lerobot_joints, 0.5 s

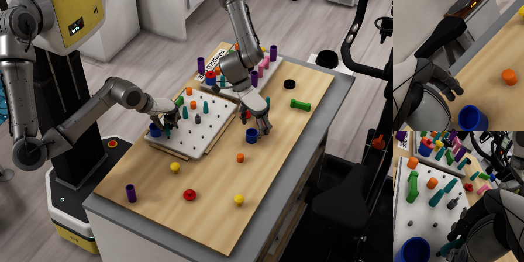R joints 25 42 -49 132 35 -69 17, 489 -85 920, 5 1 -100, 56 83 4, 9, tips 16 34 135, 26 59 136, 6 59 135, -11 46 60. L joints 74 35 -84 69 -122 44 -131, 740 62 896, 0 0 -100, -97 26 0, 64, tips 12 -10 134, 26 -91 135, 6 -91 135, -11 -43 71. Torso joints 805. Base. Camera 1244 -1077 2190, -37 58 -72, 87 50 -5
{"right_j1.pos": 25.0, "right_j2.pos": 41.9, "right_j3.pos": -49.4, "right_j4.pos": 131.9, "right_j5.pos": 34.9, "right_j6.pos": -69.2, "right_j7.pos": 16.8, "right_grip.pos": 9, "right_thumb_x.pos": 15.7, "right_thumb_y.pos": 33.7, "right_thumb_z.pos": 134.6, "right_index_x.pos": 25.9, "right_index_y.pos": 59.0, "right_index_z.pos": 135.6, "right_middle_x.pos": 6.2, "right_middle_y.pos": 59.4, "right_middle_z.pos": 134.9, "right_ring_x.pos": -10.8, "right_ring_y.pos": 46.2, "right_ring_z.pos": 60.0, "left_j1.pos": 73.6, "left_j2.pos": 35.1, "left_j3.pos": -83.9, "left_j4.pos": 68.5, "left_j5.pos": -122.4, "left_j6.pos": 43.5, "left_j7.pos": -130.7, "left_grip.pos": 62, "left_thumb_x.pos": 12.0, "left_thumb_y.pos": -10.5, "left_thumb_z.pos": 134.0, "left_index_x.pos": 25.9, "left_index_y.pos": -91.0, "left_index_z.pos": 135.5, "left_middle_x.pos": 6.4, "left_middle_y.pos": -90.6, "left_middle_z.pos": 135.1, "left_ring_x.pos": -10.9, "left_ring_y.pos": -43.2, "left_ring_z.pos": 71.0, "t1.pos": 805.1, "forward.pos": 0.0, "left.pos": 0.0, "turn_left.pos": 0.0}

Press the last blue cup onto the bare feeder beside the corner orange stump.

{"right_j1.pos": 23.8, "right_j2.pos": 41.3, "right_j3.pos": -50.2, "right_j4.pos": 130.0, "right_j5.pos": 33.5, "right_j6.pos": -67.3, "right_j7.pos": 15.7, "right_grip.pos": 0, "right_thumb_x.pos": 14.8, "right_thumb_y.pos": 43.8, "right_thumb_z.pos": 132.1, "right_index_x.pos": 24.7, "right_index_y.pos": 54.8, "right_index_z.pos": 133.2, "right_middle_x.pos": 5.9, "right_middle_y.pos": 53.6, "right_middle_z.pos": 132.1, "right_ring_x.pos": -10.8, "right_ring_y.pos": 46.1, "right_ring_z.pos": 60.3, "left_j1.pos": 71.7, "left_j2.pos": 33.3, "left_j3.pos": -84.5, "left_j4.pos": 65.8, "left_j5.pos": -124.0, "left_j6.pos": 41.4, "left_j7.pos": -130.5, "left_grip.pos": 47, "left_thumb_x.pos": 13.6, "left_thumb_y.pos": -18.1, "left_thumb_z.pos": 133.9, "left_index_x.pos": 25.9, "left_index_y.pos": -82.1, "left_index_z.pos": 135.5, "left_middle_x.pos": 6.4, "left_middle_y.pos": -81.9, "left_middle_z.pos": 135.1, "left_ring_x.pos": -10.9, "left_ring_y.pos": -43.8, "left_ring_z.pos": 70.6, "t1.pos": 805.1, "forward.pos": 0.0, "left.pos": 0.1, "turn_left.pos": 0.0}
